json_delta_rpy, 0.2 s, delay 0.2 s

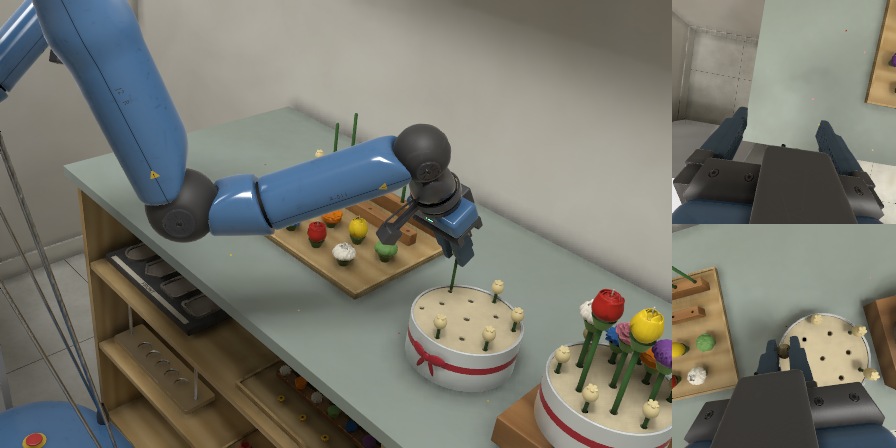R 521 -511 147, 51 -6 -86, -9 -100 2, 17. L 400 238 194, 41 3 -91, -2 -100 -4, 94. Base. Camera -297 -1005 739, 63 58 -52, 71 -70 8

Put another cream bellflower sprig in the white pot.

{"right": {"position": {"x": 0.0, "y": 0.1, "z": -14.7}, "grip": 0.00}}
